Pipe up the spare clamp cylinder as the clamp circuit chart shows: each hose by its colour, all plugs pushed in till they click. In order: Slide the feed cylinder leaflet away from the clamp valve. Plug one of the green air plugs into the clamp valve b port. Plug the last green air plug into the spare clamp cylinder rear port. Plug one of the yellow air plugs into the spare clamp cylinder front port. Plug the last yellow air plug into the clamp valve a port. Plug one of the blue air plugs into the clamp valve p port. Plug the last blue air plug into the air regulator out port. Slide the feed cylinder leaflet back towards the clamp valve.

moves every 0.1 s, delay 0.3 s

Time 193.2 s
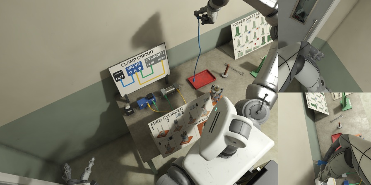C555 R549644462437552557566575505000t518539622i519563623m507549567r489547559e633636405 L393689291475532591596499526104t509510633i525388635m506387635r489387631e447730189

hold
hold
hold
hold
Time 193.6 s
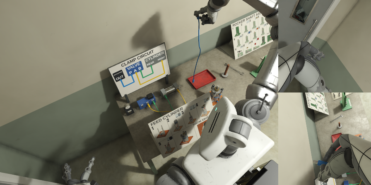C555 R550644462437552557566575505000t518539622i519563623m507549567r489547559e633636405 L393689291475532591596499526104t509510633i525388635m506387635r489387631e447730189

hold
hold
hold
hold
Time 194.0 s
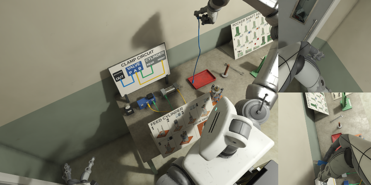C555 R550644462437552557566575505000t518539622i519563623m507549567r489547559e633636405 L393689291475532591596499526104t509510633i525388635m506387635r489387631e447730189

hold
hold
hold
hold
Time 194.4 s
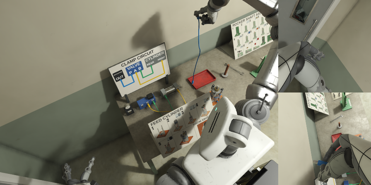C555 R550644462437552557566575505000t518539622i519563623m507549567r489547559e633636405 L393689291475532591596499526104t509510633i525388635m506387635r489387631e447730189

hold
hold
hold
hold
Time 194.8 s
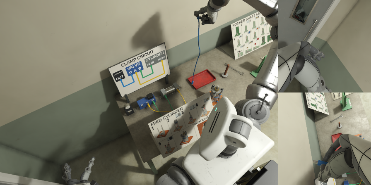C555 R550644462437552557566575505000t518539622i519563623m507549567r489547559e633636405 L393689291475532591596499526104t509510633i525388635m506387635r489387631e447730189

hold
hold
hold
hold
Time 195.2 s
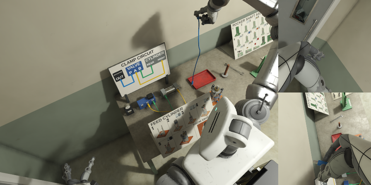C555 R550644462437552557566575505000t518539622i519563623m507549567r489547559e633636405 L393689291475532591596499526104t509510633i525388635m506387635r489387631e447730189

hold
hold
hold
hold
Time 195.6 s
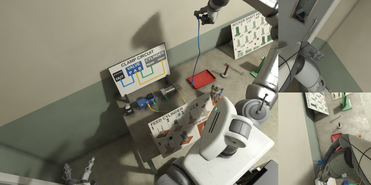C555 R550644462437552557566575505000t518539622i519563623m507549567r489547559e633636405 L393689291475532591596499526104t509510633i525388635m506387635r489387631e447730189

hold
hold
hold
hold
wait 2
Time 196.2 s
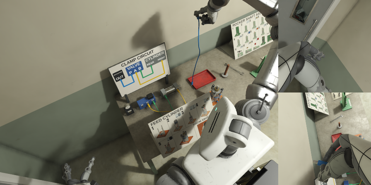C555 R550644462437552557566575505000t518539622i519563623m507549567r489547559e633636405 L393689291475532591596499526104t509510633i525388635m506387635r489387631e447730189

hold
hold
hold
hold
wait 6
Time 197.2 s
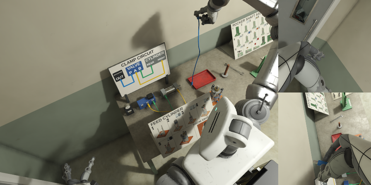C555 R550644462437552557566575505000t518539622i519563623m507549567r489547559e633636405 L393689291475532591596499526104t509510633i525388635m506387635r489387631e447730189

hold
hold
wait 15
Rt501508497i501491495m500500501r500500501
hold
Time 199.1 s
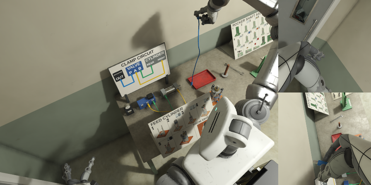C555 R550644462437552557566575505000t518539622i519563623m507549567r489547559e633636405 L393689291475532591596499526104t509510633i525388635m506387635r489387631e447730189

hold
hold
hold
hold
hold
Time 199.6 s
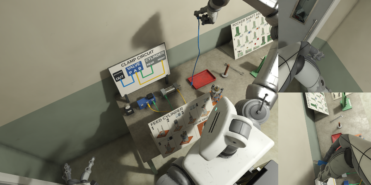C555 R550644462437552557566575505001t518539622i519562623m507549568r489547560e633636405 L393689291475532591596499526104t509510633i525388635m506387635r489387631e447730189

hold
hold
hold
hold
hold
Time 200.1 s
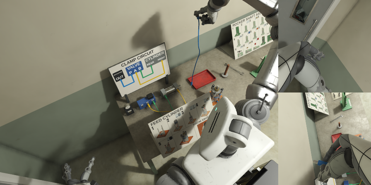C555 R550644462437552557566575505001t518539622i519562623m507549568r489547560e633636405 L393689291475532591596499526104t509510633i525388635m506387635r489387631e447730189

hold
R499499497
R496499495
R491498493499500500500
R486498491499499500500
R481499487
R477499484
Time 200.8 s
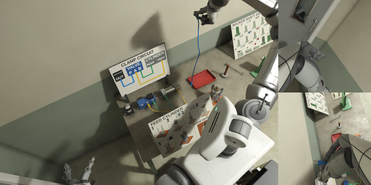C555 R549644461437552557566575505001t518539622i519562622m507549568r489547560e633636405 L393689291475532591596499526104t509510633i525388635m506387635r489387631e447730189

R472498481499499500500
R467498479
R462498476499498500500e470487506
R458498473
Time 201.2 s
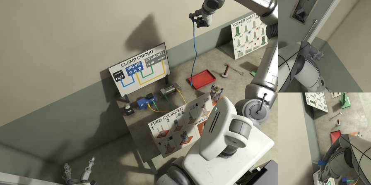C555 R540644456436552556566575505001t518539622i519562622m507549568r489547560e625634408 L393689291475532591596499526104t509510633i525388635m506387635r489387631e447730189

R455498470499498500500
R454497470t501508498
R454498471499498500500t501508498
R454498470t501509497
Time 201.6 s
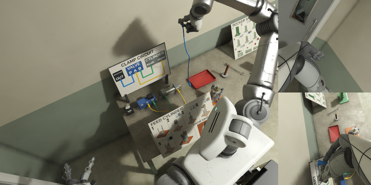C555 R525643448435553555566575505001t518539622i519562622m507549568r489547560e616629410 L393689292475532591596499526104t509510633i525388635m506387635r489387631e447730189

R454498470499498501500t501509497e454487497
R454498470499498501500t501509497e455487494
R455498471499498500500t501510496i502490495
R455498471499498500500t501509497i502491496
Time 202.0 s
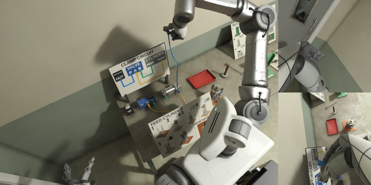C555 R505643436435554553566575505001t518539622i519562622m507549568r489547560e598625412 L393689291475532591596499527104t509510633i525388635m506387635r489387631e447730189

R456499472t501509497
R456501472499498501500t501511496i502489495
R459506474t501513495i502487493
R462510477500499500500t501516494i502485492
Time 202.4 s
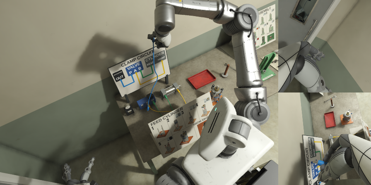C555 R485642424434555551566575506001t518539622i519562622m507549568r489547560e578620409 L393689291475532591596499527104t509510633i525388635m506387635r489387631e447730189

R465516481501499499500t502518493i503484491
R467521483501499498500t502520491i504482489
R470528486501499498500t502518493i504484491
R473533488501499498500t501516493i503485491
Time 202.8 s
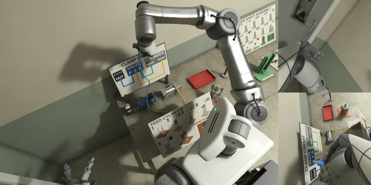C555 R467645414433556549567574506000t518539622i519561622m507549568r489547560e560619405 L393689291475532591596499527104t509510633i525388635m506387635r489387631e447730189

R477538492502499497500t501517493i503484491
R479543494502499497500t502520491i504482489
R482547495503499496500t502521490i502481488
R486550496503499495500t502522490i500480488
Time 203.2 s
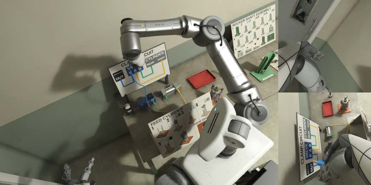C555 R452658408435558549570571508000t518539622i519562622m507549568r489547560e543624401 L393689291475532591596499526104t509510633i525388635m506387635r489387631e447730189

R489550496503499494500t502522490
R493551495502498492500t503522490
R496551494502497491500t503522490
R500550493502497490500t502519492i503481490
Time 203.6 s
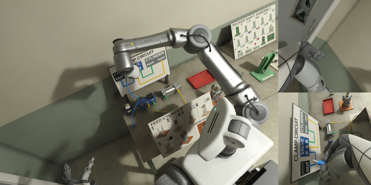C555 R445676406438560551574567511000t518539622i519562622m507549568r489547560e535630400 L393689291475532591596499526104t509510633i525388635m506387635r489387631e447730189

R503550492503496489500t502516494i502484492
R506550492503496487500t502515494i502485492m500500499
R510550491502495486500t502512495i500489494r500500499e479522491
R513550490502495485500t502512495e479523490
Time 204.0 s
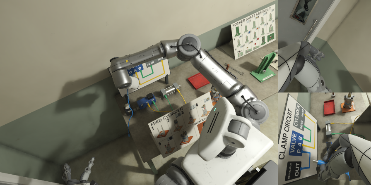C555 R442697404444566551581557515000t518539622i520562623m507549568r489547560e527640400 L393689291475532591596499526104t509510633i525388635m506387635r489387631e447730189

R515550489502495484500t502513495
R516550489503495483500t502511496i502490495
R515550489503495483500t502510496i501491495
R515551489503495484500
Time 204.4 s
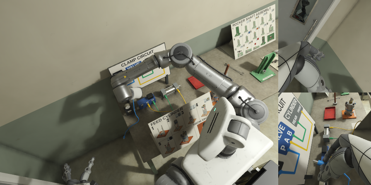C555 R446722400456575550590536524000t518539622i520561623m507549567r489547559e517651396 L393689291475532591596499526104t509510633i525388635m506387635r489387631e447730189

R514551491503496485500m500500501r500500501
R512551494504496485500i502491496
R510549497504496486500
R508547499503496488500t502512496i502490495
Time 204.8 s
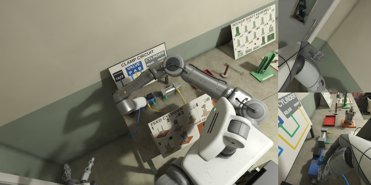C555 R452740396469581550594516531000t518539622i519562623m507549567r489547559e511661393 L393689291475532591596499526104t509510633i525388635m506387635r489387631e447730189

R507544501503497490500t502514495i502488494
R505539502502497491500t502516493i502485492e494543489
R504533503502498493500t503518492i503483491e498545493
R503529504502498495500t503520491i504482489e499541493
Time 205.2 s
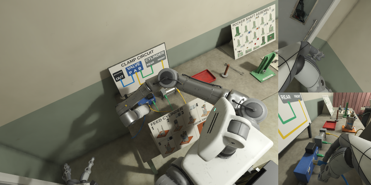C555 R456761395483584552593496536000t518539622i520562623m507549568r489547560e504676386 L393689291475532591596499526104t509510633i525388635m506387635r489387631e447730189

R501523506502499497500t503522490i504480488e500533493
R500518505501499498500t503522490e501526494
R500511505t503522490e502518497
R500507503500499499500t503522490e500513496
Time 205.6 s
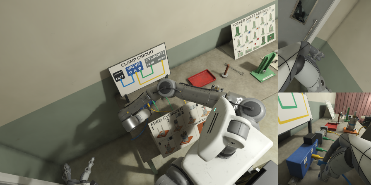C555 R458776396492584554591484539000t518539622i519562623m507549568r489547560e503693383 L393689291475532591596499526104t509510633i525388635m506387635r489387631e447730189

Rt503520491i503481489e501508498
Rt502514494i502486493m500500499r500500499
R502499500501500501500t502509496i501491495
R502499500
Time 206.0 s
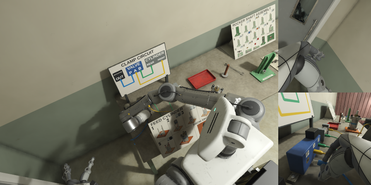C555 R457783398494583555590481539000t518540622i520562623m507549568r489547560e504702382 L393689291475532591596499526104t509510633i525388635m506387635r489387631e447730189

hold
Rt502510496i501491496
hold
hold
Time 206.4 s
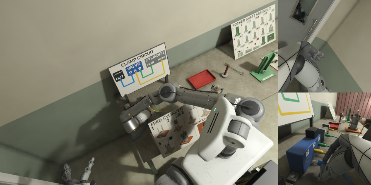C555 R457783398493583555590481539000t518539622i519562623m507549567r489547559e504702382 L393689291475532591596499526104t509510633i525388635m506387635r489387631e447730189

R502499500
hold
hold
hold
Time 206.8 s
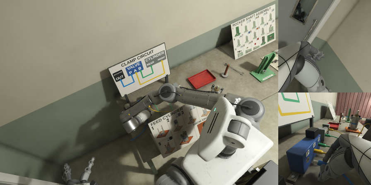C555 R457783398493583555590481539000t518539622i519562623m507549567r489547559e504702382 L393689291475532591596499526104t509510633i525388635m506387635r489387631e447730189

hold
hold
hold
hold
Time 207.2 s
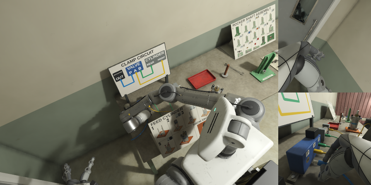C555 R457783398493583555590481539000t518539622i519562623m507549567r489547559e504702382 L393689291475532591596499526104t509510633i525388635m506387635r489387631e447730189

hold
hold
hold
hold
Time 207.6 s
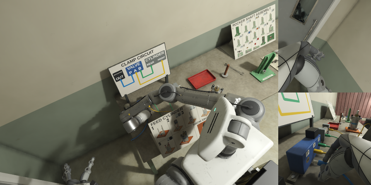C555 R457783398493583555590481539000t518539622i519562623m507549567r489547559e504702382 L393689291475532591596499526104t509510633i525388635m506387635r489387631e447730189

hold
hold
R500498504499498499500
R498498507498497499500
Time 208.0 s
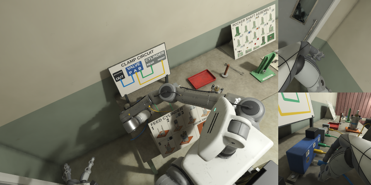C555 R457783398493583555590481539000t518539622i519562623m507549567r489547559e504702382 L393689291475532591596499526104t509510633i525388635m506387635r489387631e447730189

R498498509498497499500e503503504
R498499507e504506503
R499499506499499500500t502511496i502490495m500500501r500500501e501506501
R499500504t502510496i502491496e502505500
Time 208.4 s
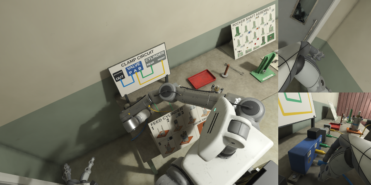C555 R456782400493584554589481541000t518539622i519562623m507549567r489547559e504701383 L393689291475532591596499526104t509510633i525388635m506387635r489387631e447730189

R501500503e501506500
R502500502e501506500
R502500502t502512495i502489494e501505500
Rt502515494i502486493
